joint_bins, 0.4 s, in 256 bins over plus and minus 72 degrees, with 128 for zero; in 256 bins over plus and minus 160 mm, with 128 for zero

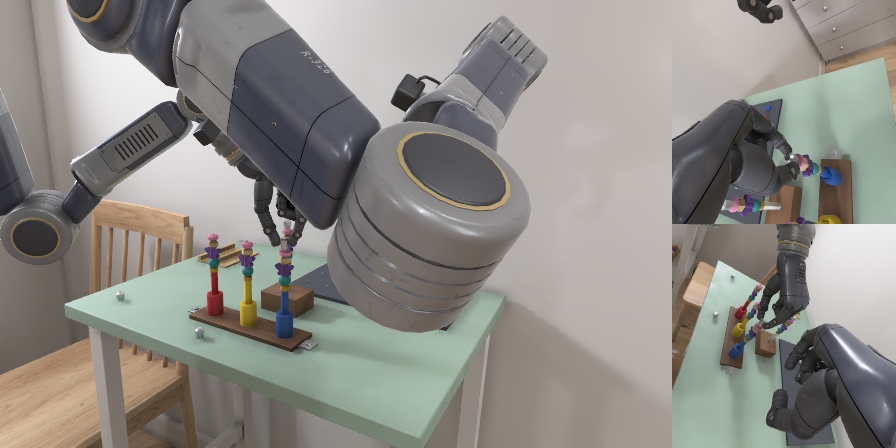R joints 95 61 -76 104 107 -88 -62, 359 -301 242, 6 16 -98, 34 92 17, 14, tips 17 27 106, 17 67 108, 6 44 74, -10 40 66, -21 39 59. L joints -29 25 -17 101 15 -86 -9, 380 -133 174, 2 -3 -100, -50 87 -4, 2, tips 16 -35 124, 16 -59 126, 6 -45 63, -10 -43 56, -22 -42 51. Torso joints 650. Base. Camera -215 -558 391, 84 47 -26, 49 -87 2

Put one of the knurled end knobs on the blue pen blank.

128 128 128 128 128 128 128 37 128 128 128 128 128 128 128 128 128 128 128 128 128 128 128 121 114 125 138 100 143 154 21 127 139 131 127 118 131 128 128 128 128 128 128 128 128 128 128 128 128 128
